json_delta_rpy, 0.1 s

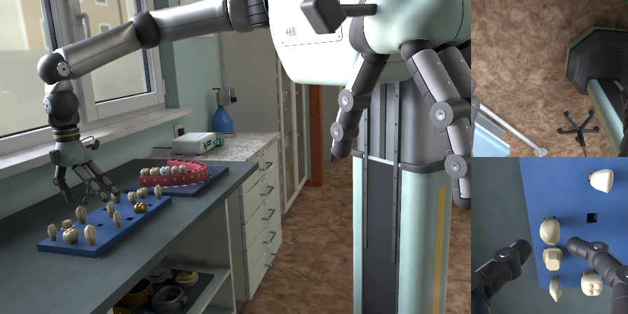R 574 -374 89, 0 -1 -100, -70 72 0, 31, tips 0 -25 145, 23 100 131, 0 23 147, -23 102 129. L 353 433 312, 0 0 -100, 0 -100 0, 126, tips 0 76 145, 23 -74 147, 0 -74 147, -23 -74 147. Base. Camera 613 668 403, -41 -88 -24, -90 43 -7

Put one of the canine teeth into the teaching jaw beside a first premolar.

{"right": {"position": {"x": -0.4, "y": 0.6, "z": -1.4}, "grip": 0.25}}
